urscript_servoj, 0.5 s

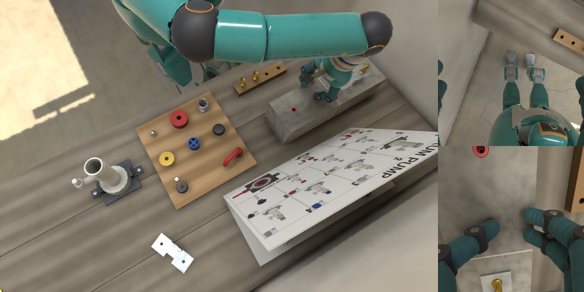R joints 120 48 -93 72 119 -86 -113, 554 -111 960, -17 7 -98, -91 36 18, 23, tips 0 -20 145, 12 20 147, -12 20 147. L joints 170 -24 123 96 60 108 -126, 423 117 1175, 0 0 -100, 0 -100 0, 126, tips 0 75 145, 12 -74 147, -12 -74 147. Torso joints 428. Camera 601 -567 1568, -23 28 -93, 80 60 -1
servoj([2.0917, 0.8348, -1.6300, 1.2502, 2.0744, -1.5090, -1.9649]) # right
rq_move(209) # right
set_thumb([0.000, -0.020, 0.145]) # right
set_index([0.012, 0.020, 0.147]) # right
set_middle([-0.012, 0.020, 0.147]) # right
servoj([2.9585, -0.4108, 2.1454, 1.6740, 1.0517, 1.8789, -2.2021]) # left
rq_move(0) # left
set_thumb([0.000, 0.075, 0.145]) # left
set_index([0.012, -0.074, 0.147]) # left
set_middle([-0.012, -0.074, 0.147]) # left
set_torso([0.428])

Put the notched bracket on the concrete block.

servoj([2.1238, 0.8393, -1.5954, 1.2183, 2.0942, -1.5817, -1.9699]) # right
rq_move(206) # right
set_thumb([0.000, -0.021, 0.146]) # right
set_index([0.012, 0.021, 0.147]) # right
servoj([2.9595, -0.4096, 2.1446, 1.6726, 1.0512, 1.8798, -2.2016]) # left
